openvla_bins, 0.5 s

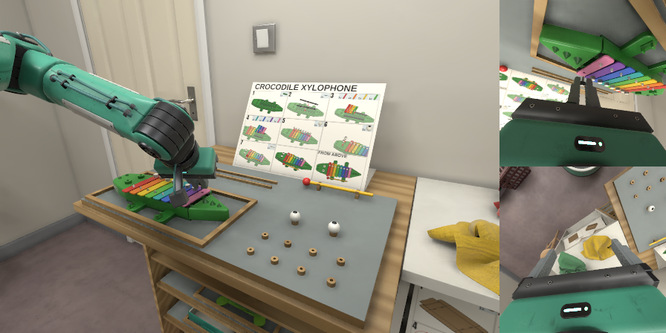R 318 -37 214, 4 93 36, -57 -28 77, 110. L -112 36 617, 10 44 89, -99 -1 12, 11. Base. Camera 336, -4 -93 -36

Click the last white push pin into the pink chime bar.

128 128 128 128 128 128 255 127 133 131 130 127 125 0 128 128 128
